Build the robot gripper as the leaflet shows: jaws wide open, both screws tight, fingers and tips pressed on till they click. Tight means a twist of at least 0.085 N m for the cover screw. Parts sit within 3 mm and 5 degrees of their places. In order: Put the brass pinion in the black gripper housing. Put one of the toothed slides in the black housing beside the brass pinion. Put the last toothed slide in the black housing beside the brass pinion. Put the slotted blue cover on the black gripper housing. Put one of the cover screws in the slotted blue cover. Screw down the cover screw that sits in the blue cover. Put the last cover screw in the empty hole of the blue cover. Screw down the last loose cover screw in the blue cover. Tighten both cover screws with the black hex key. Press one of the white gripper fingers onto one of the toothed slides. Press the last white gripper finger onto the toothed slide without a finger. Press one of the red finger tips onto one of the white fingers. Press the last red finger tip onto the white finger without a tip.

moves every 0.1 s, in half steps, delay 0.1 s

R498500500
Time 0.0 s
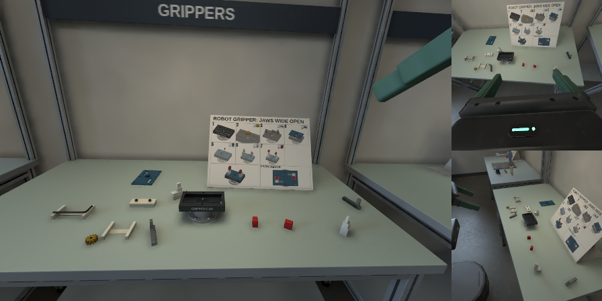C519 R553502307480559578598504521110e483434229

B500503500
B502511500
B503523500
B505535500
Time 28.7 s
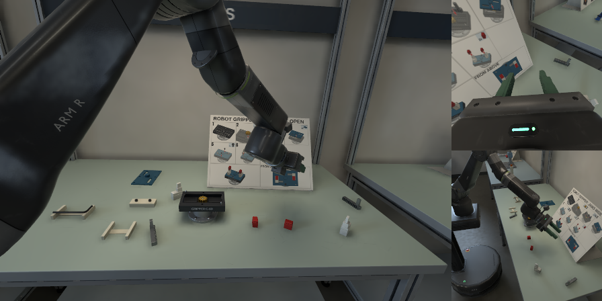C519 R563567408564549559571493430053e482468324

R609512481502532500500
R607518481502532501500
R604522480503532503500
R603528482503528505497
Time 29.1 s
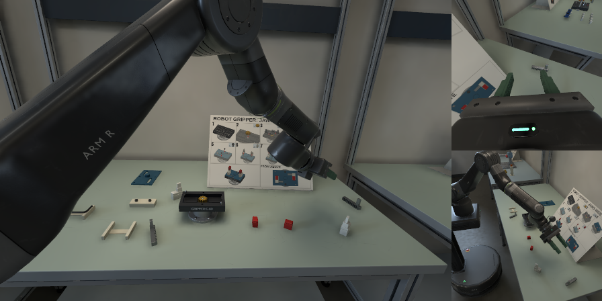C519 R588570404577549542551493414057e494480326

R597534484504526507500
R583540485502522510500
R563542490503516512507
R538532494502510508500
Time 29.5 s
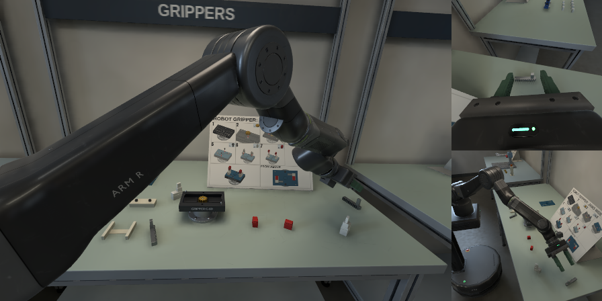C519 R609578401580553526533497406054e506497327

R516520498501504504500
R504508499
R500506498500500502500
hold
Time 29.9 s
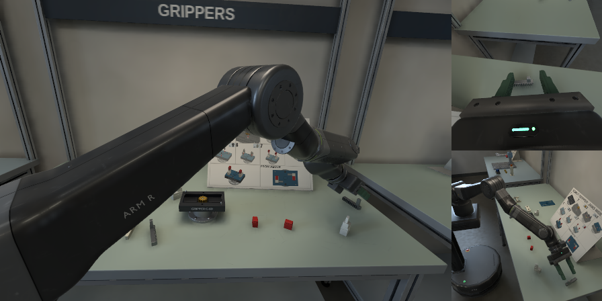C519 R615584401579557523528499404054e510506327

hold
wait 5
R508506498502502500495
R516518498
R514532497
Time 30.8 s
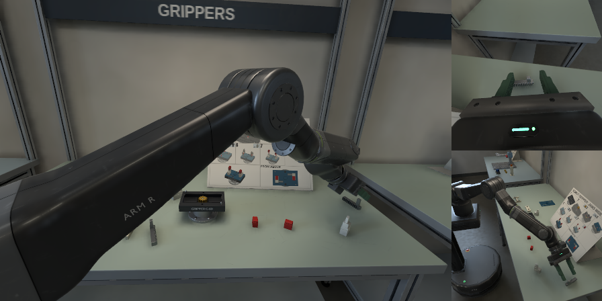C519 R615585401579557523528500404054e511508327

R506534499
R500526498
R498514499502500500495
R498504499
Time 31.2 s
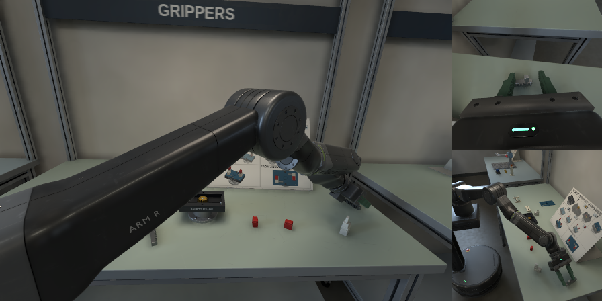C519 R618592401579557523527500404049e513514328

R498500499500500498495
hold
R498498499500500500495
hold
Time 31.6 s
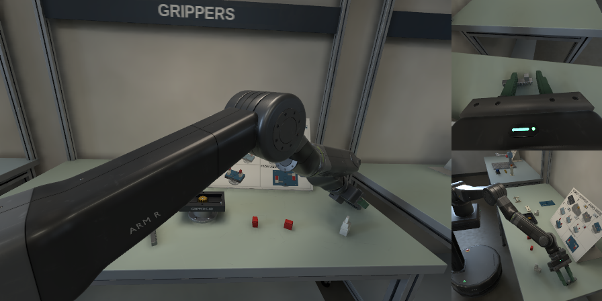C519 R618593401579557523528500404039e513515328

R500498498500500500494
hold
R498498499500500500472
hold
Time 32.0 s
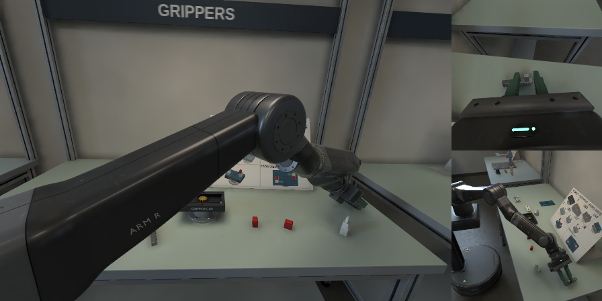C519 R618593401579557523527500404028e513515328

hold
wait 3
R497484497500498498500
R491468498500496498500
R465446499499488494500
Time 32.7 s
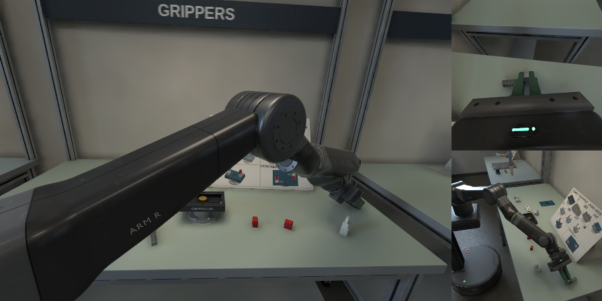C519 R618593401579557523528500404009e513514328

R433434496494478491500
R410436494492472492500
R401452492492472494500
R395466494493472498500
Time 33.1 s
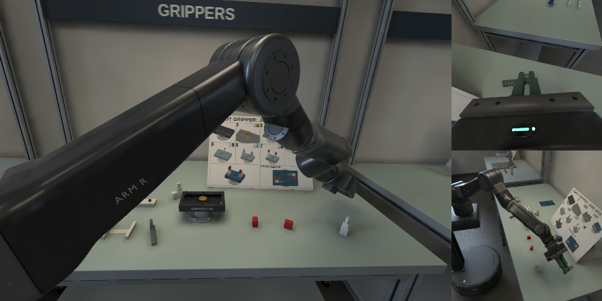C519 R605580400578553533542495409009e506495325

R389472495493472498500
R387476494495470497500
R387480494496470499500
R387484494496470501500
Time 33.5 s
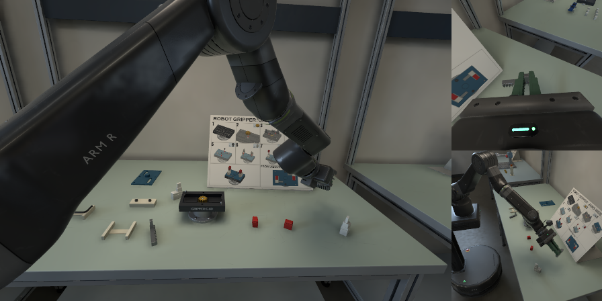C519 R582574399571553547560489421009e495477321

R385486494499470502500
R383488493500468502500
R383492493500468500500
R383494493499468502500
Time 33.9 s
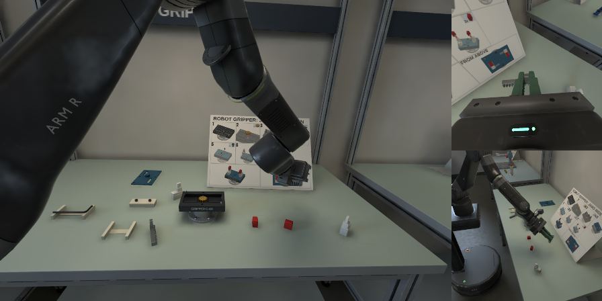C519 R558570398558554561577488437009e485465316

R383496493501466504500
R381498493501466504500
R381500493501464504500
R383502493501464506500
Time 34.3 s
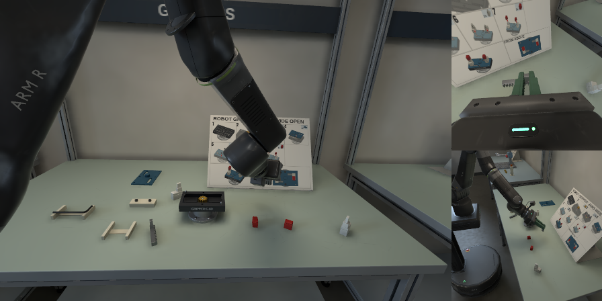C519 R532569396540555573590490458009e477457313

R385506492500464508500
R391510493500462508500
R400516495501462510500
R422524495501468510500
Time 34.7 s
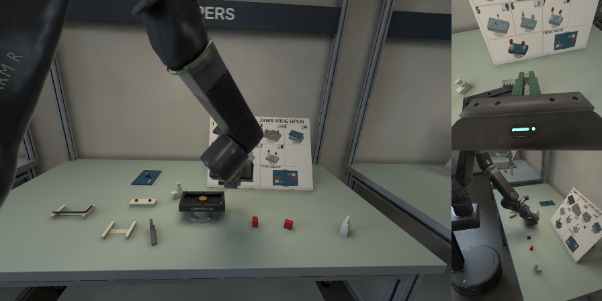C519 R507571394516557581599494484009e471454312

R447530495500474508500
R475526498500486506500
R492516500500496502500
R498506499
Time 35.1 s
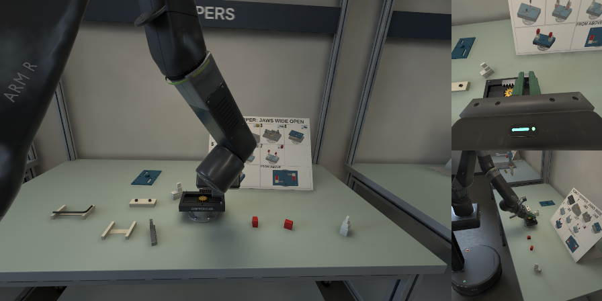C519 R495576393497557582600501503009e473456315

R500502498
hold
hold
hold
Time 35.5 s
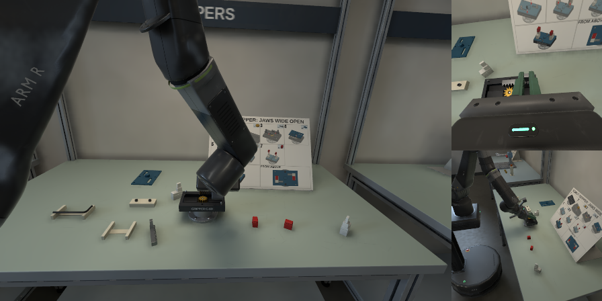C519 R495578393497557582600501503009e474457316

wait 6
R498498499500498500500
R498500499
R497502497
R497506497
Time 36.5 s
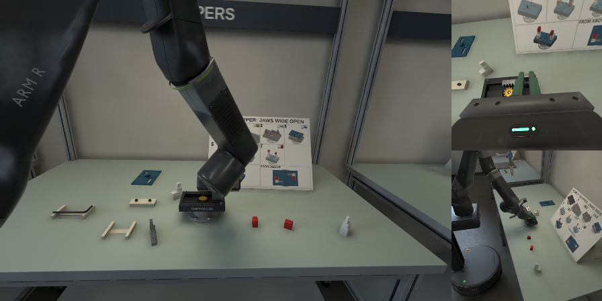C519 R495578393496557582600501504009e474457316

R498508499
R498508499
R498506499
R498506499
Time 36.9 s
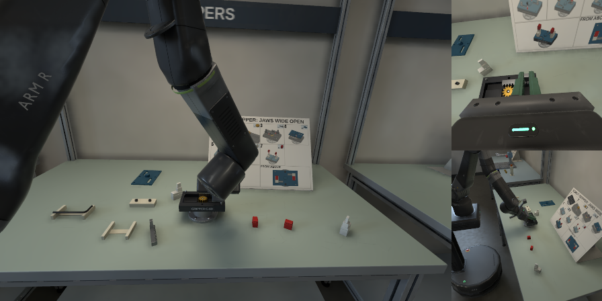C519 R495580393496557582600501504009e475459317

R498506499
R498506499
R498504499
R498502499
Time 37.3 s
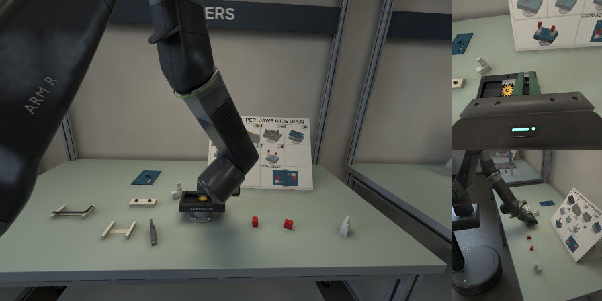C519 R495582393496557582600501504009e476460318

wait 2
R500498498
R500498498500500500514
R500498498500500500511
hold
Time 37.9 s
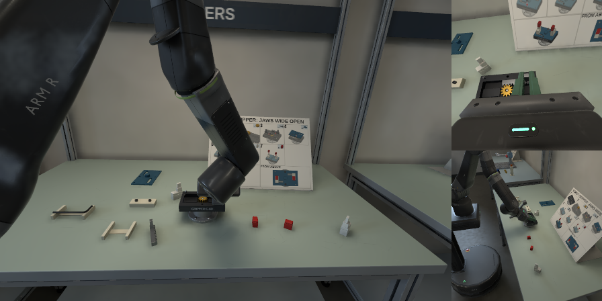C519 R495582393496557582600501504009e477460318

hold
R498496499500500500503
R497482497
R497466495500498500514
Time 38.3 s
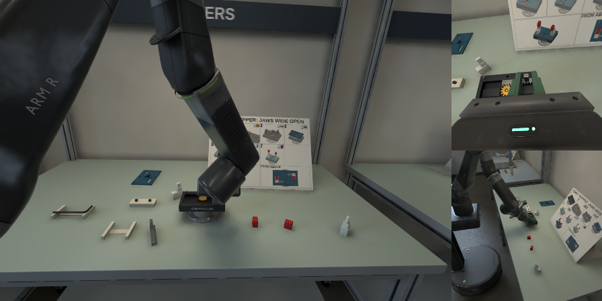C519 R496582393496557582600501504020e477460318

R496466493
R499476494
R499486496
R499492496
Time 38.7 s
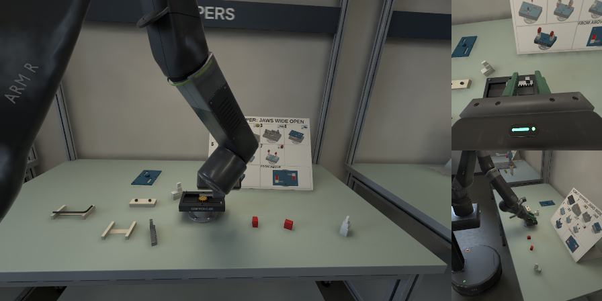C519 R495576392496557582600501505034e473456314

hold
hold
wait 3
R503490514501506498500
R505482528500512498503
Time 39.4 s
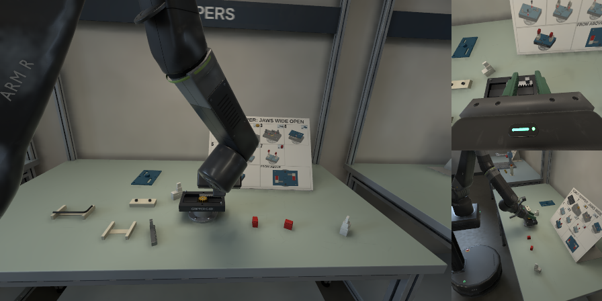C519 R495575392496557582600501505034e472455314

R499476535497520503500
R490474535496528507507
R480478526494534510500
R468484512492534510503
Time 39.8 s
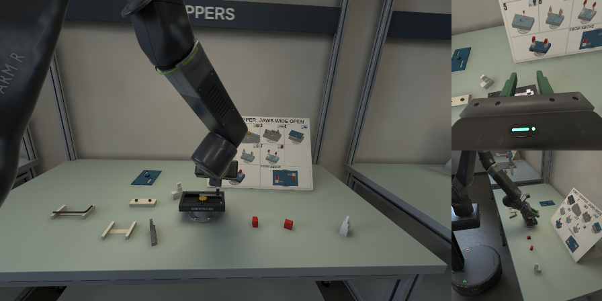C519 R495571399506559581599503490041e466453315

R460490498492534510500
R459494492494534510503
R466498490496524507500
R477500491497514505500
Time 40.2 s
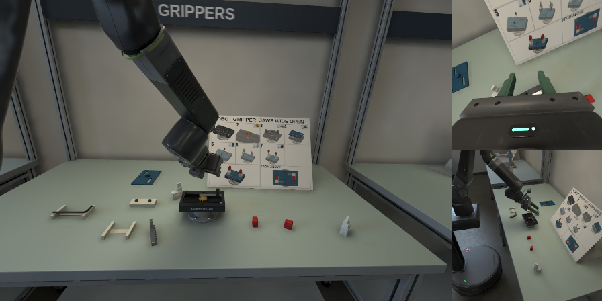C519 R488569400522564574593510464047e456449314

R483500492497510505500
R483500492497510505500
R478506487495510505500
R481506488497510503500e471494509
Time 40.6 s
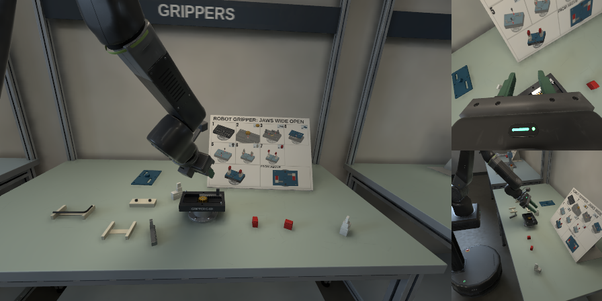C519 R484569399526567570588512455047e452448313

R477498489499516502503e460494506
R459498484499526504500
R444508467495534505506
R438512458493536506500
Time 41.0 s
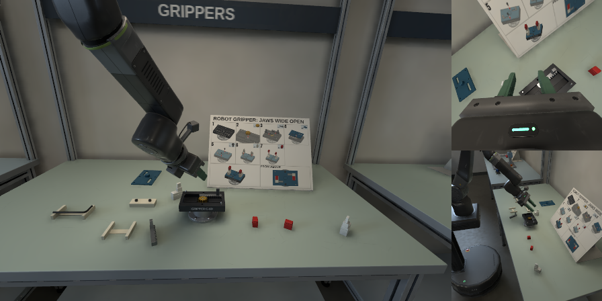C519 R478570396533569564581514443047e445446314

R434516453495536503507
R432522445494536501500
R432528437493536498500
R434536428492534494500
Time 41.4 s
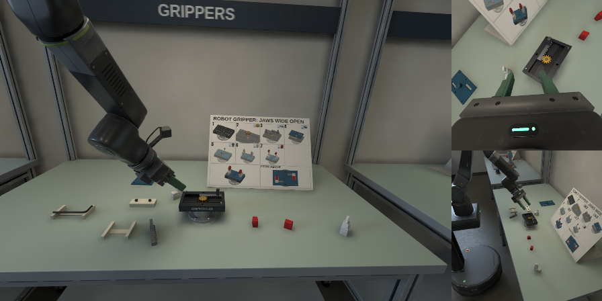C519 R464573385547573550562513423054e435446314

R444538427491528490500
R460538432489522488500
R474530447491516490500
R487520464495510495500
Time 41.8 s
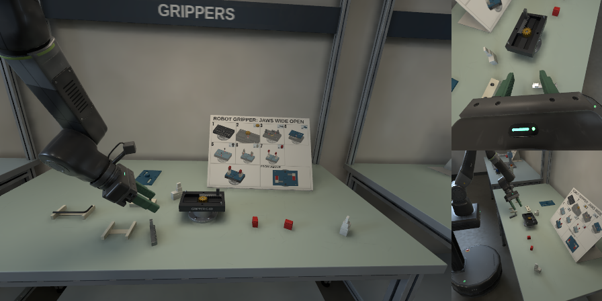C519 R452581370561571534544504410054e423450322

R495512481495504497500
R499506490
hold
hold
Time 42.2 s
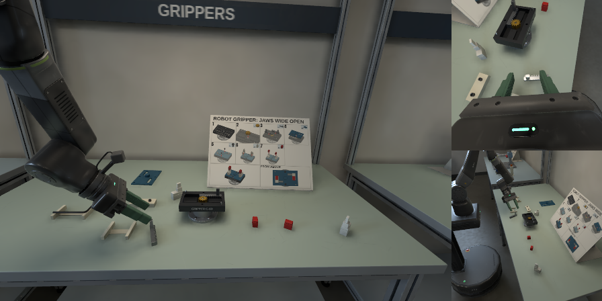C519 R450585365565570529540500408054e420452325

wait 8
R501500498
hold
hold
hold
R509510502500502500484
R516520504500504500474
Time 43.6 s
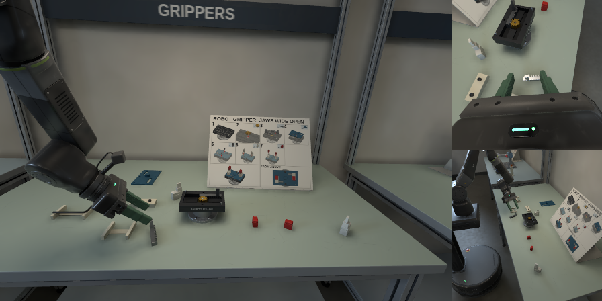C519 R450585365565570529540500409054e420452325

R516530504
R509534502
R504528501
R500518500
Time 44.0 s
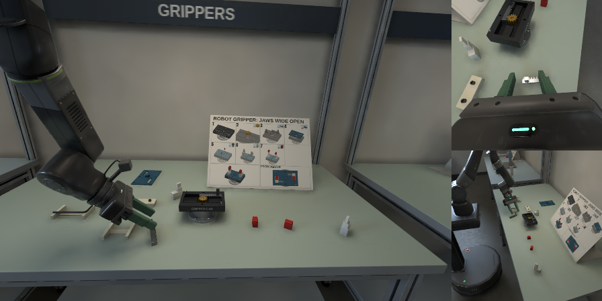C519 R453591366566570527539500408038e421457332

R500508498
hold
hold
R501498498500500502472
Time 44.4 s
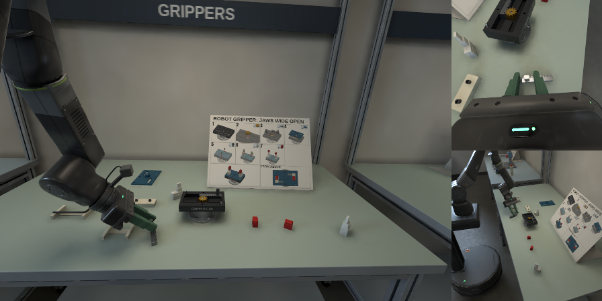C519 R453594366566570527539500408028e420459335

hold
hold
hold
hold
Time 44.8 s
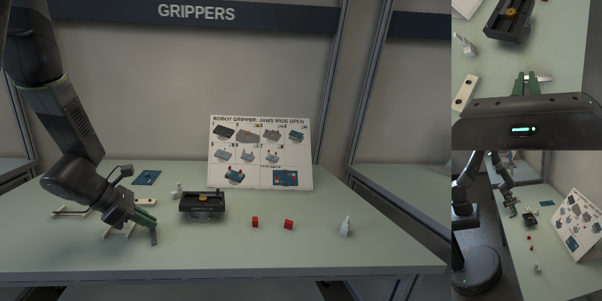C519 R453594366565571527539500408010e420459334

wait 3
R500486498
R500468500502496501500
R503438503508486506500
R509412510511476510500
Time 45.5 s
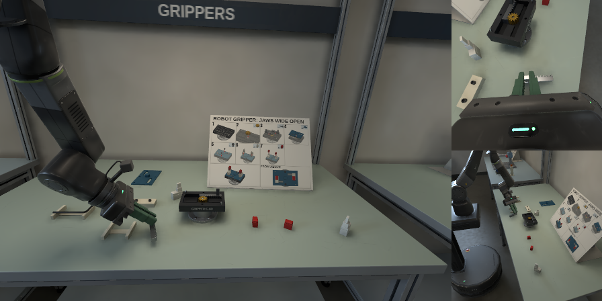C519 R453589366563571530541502409009e421456331

R516408513511468510500
R521422517510464508500
R524438521507464502500
R526448522504464499500
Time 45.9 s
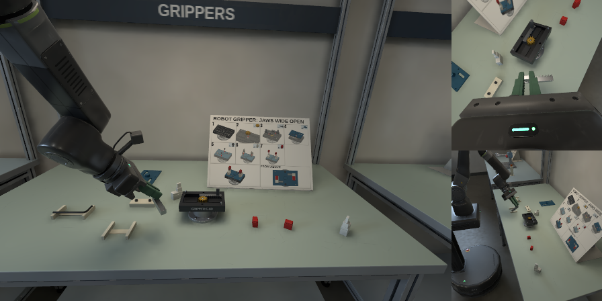C519 R457571370549572549562512422009e429442307

R526458522503462497500
R528468522503462495500
R528478520500464494500
R525484518500466492500
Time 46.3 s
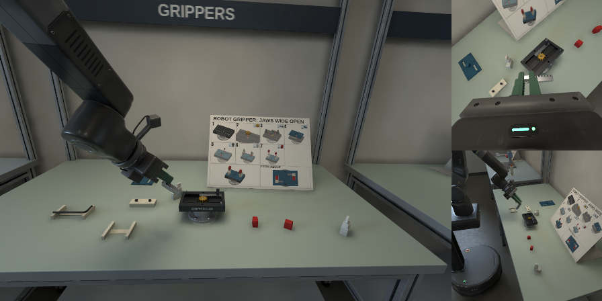C519 R463563375534570563582511443009e434438295

R520492513500474494500
R512498507501482496500
R507500504499488496500
R507500504499490496500
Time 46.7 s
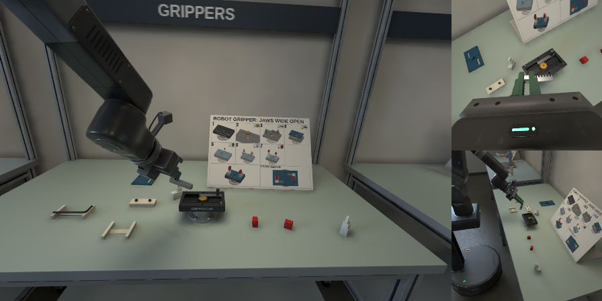C519 R467562378525569568591507459009e438438294

R504504501497490497500
R507502502499488496500e517502504
R513502511501478496500
R521510517502468493500
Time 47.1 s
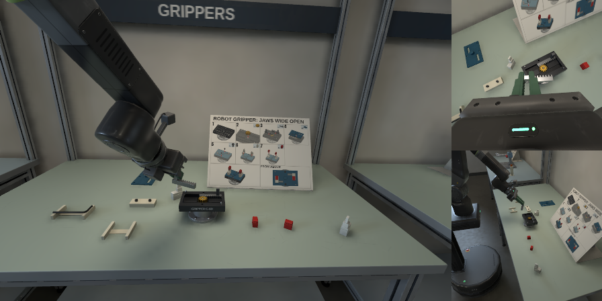C519 R468562379522569569594504466009e440439296

R520526515498464492500
R519536512497464495500
R510550508497468497500
R505558503496472499500
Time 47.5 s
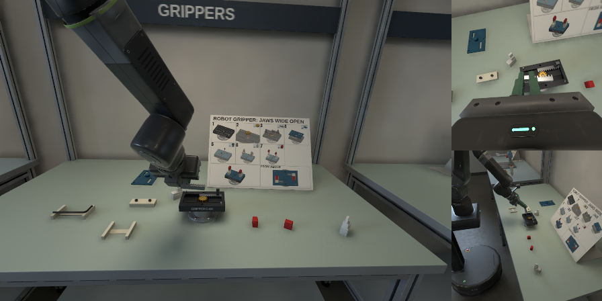C519 R473569382505569572600499494009e449442303

R502546500496482501500
R500524498
R498508499
R498502499
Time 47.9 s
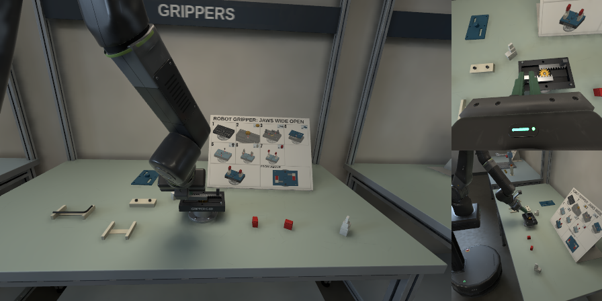C519 R473578383497571571600500505009e457448311

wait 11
R498498499
hold
R497498497
hold
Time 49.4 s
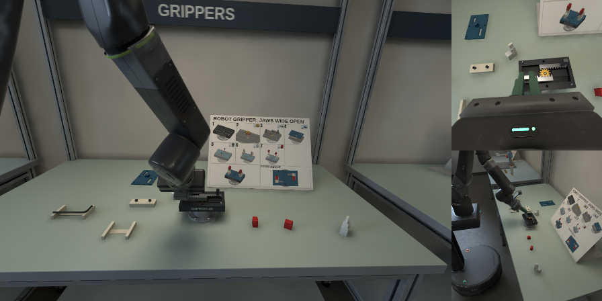C519 R473578383497571571600500505009e457448312

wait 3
R498500499
hold
R499502496
R499504496
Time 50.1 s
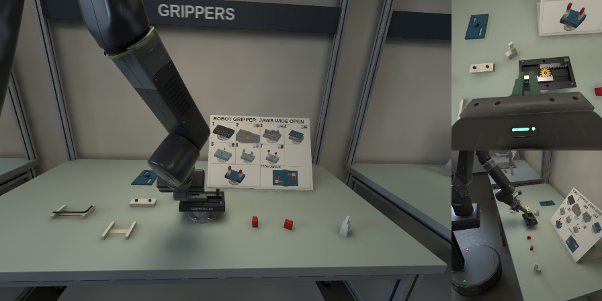C519 R473578383497571571600500505009e457448312

R498506499
R498508499
R500508498
R498498499
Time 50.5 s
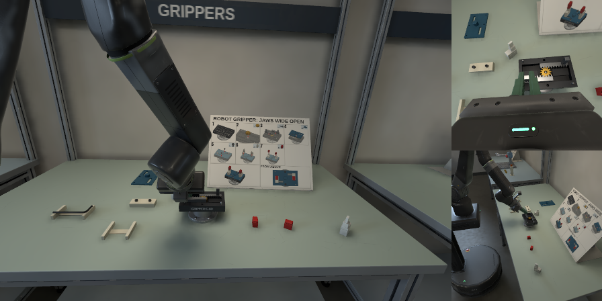C519 R473579383497570571600500505009e458449313

hold
hold
R500498498
hold
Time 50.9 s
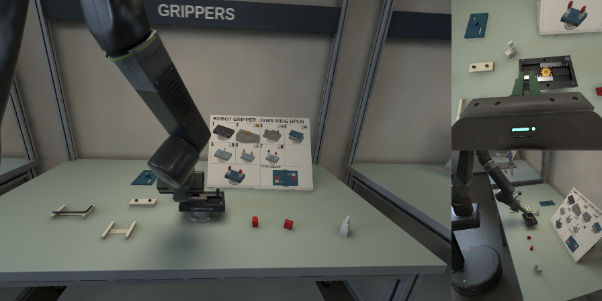C519 R473579383497571571600500505009e458449313

hold
hold
R500496500
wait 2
R500500498
R500504498
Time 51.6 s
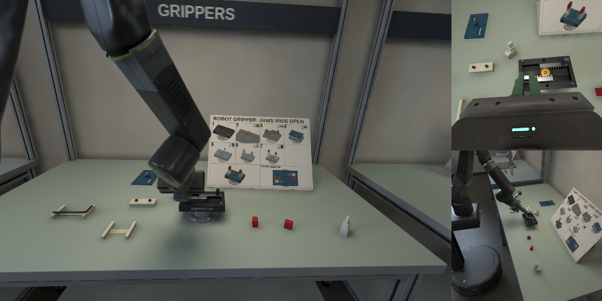C519 R473579383497571571600500505009e458449313

R500508498
R500508498
R500508498
R498508499
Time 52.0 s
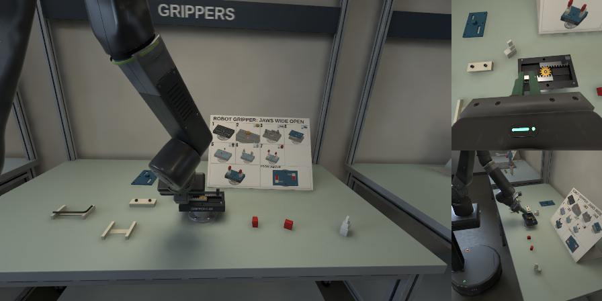C519 R473581383497571571600500505009e459450314

R498508499
R500504498
R500500498
R498498499
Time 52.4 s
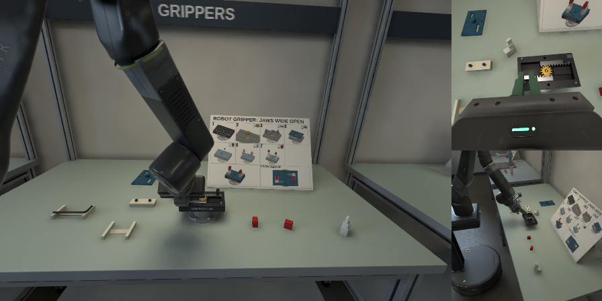C519 R473582383497571571600500505009e461451315

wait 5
R500498498
R500498498500500500514
R498498499500500500511
hold
hold
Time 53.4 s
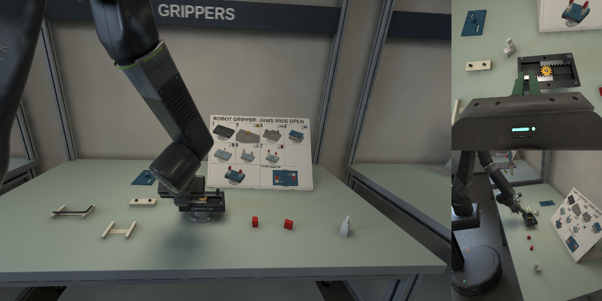C519 R473582383497571570600500505010e460451315

hold
hold
R500496498500500500505
R499482496
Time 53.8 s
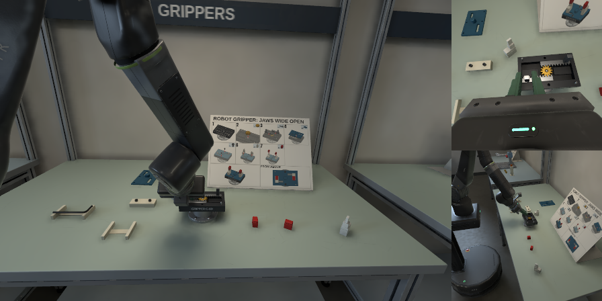C519 R473582383497571570600500505020e460451315

R499468494500500500514
R498468492
R499476494
R499486496
